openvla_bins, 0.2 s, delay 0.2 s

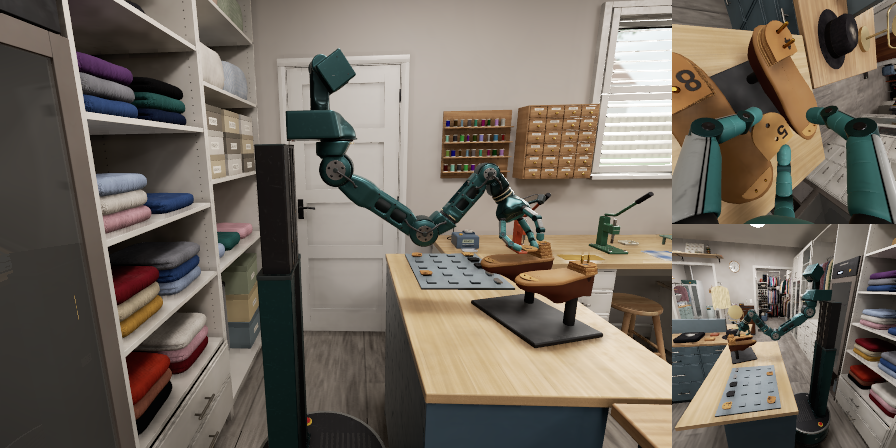R 568 55 1013, 20 86 -47, -72 -20 -67, 57, tips 0 -38 154, 33 19 152, -29 17 153. Base. Camera 1433, -2 -98 -21

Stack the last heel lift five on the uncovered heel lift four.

147 128 104 129 123 126 73 128 128 128 128 128 128 128 128 128 128 128 128
